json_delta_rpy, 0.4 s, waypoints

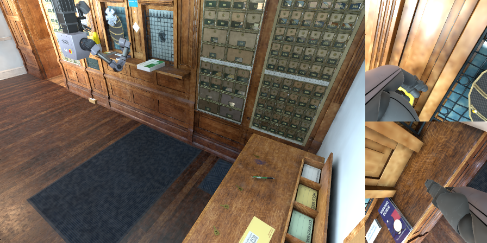R 524 -134 208, 25 94 -21, 49 -31 -81, 26, tips 55 104 74, 30 140 101, 5 150 106, -20 145 98, -44 122 85. L 585 575 346, 44 -70 -56, -84 -55 3, 96, tips 15 12 123, 26 -105 124, 5 -106 125, -16 -106 122, -39 -101 104. Base. Camera -1222 -2224 849, 69 46 -55, 56 -83 1

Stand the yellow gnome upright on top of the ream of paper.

{"right": {"position": {"x": -0.2, "y": -1.2, "z": 0.1}, "thumb": {"thumb_x": 0.3, "thumb_y": 0.5, "thumb_z": 0.3}, "index": {"index_x": 0.0, "index_y": 2.9, "index_z": -3.8}, "middle": {"middle_x": 0.0, "middle_y": 3.2, "middle_z": -4.3}, "ring": {"ring_x": -0.2, "ring_y": 0.0, "ring_z": 0.0}, "little": {"little_x": 0.4, "little_y": -0.2, "little_z": 0.3}}, "left": {"position": {"x": -0.2, "y": -1.2, "z": -0.7}, "thumb": {"thumb_x": -0.1, "thumb_y": 0.1, "thumb_z": 0.0}, "index": {"index_x": 0.3, "index_y": -0.5, "index_z": -0.6}, "middle": {"middle_x": 0.0, "middle_y": -0.8, "middle_z": 0.5}, "ring": {"ring_x": -0.4, "ring_y": -0.2, "ring_z": 0.2}, "little": {"little_x": -0.4, "little_y": -1.6, "little_z": 0.0}}, "base": {"forward": 6.8, "left": 76.2, "turn_left": 0.1}}
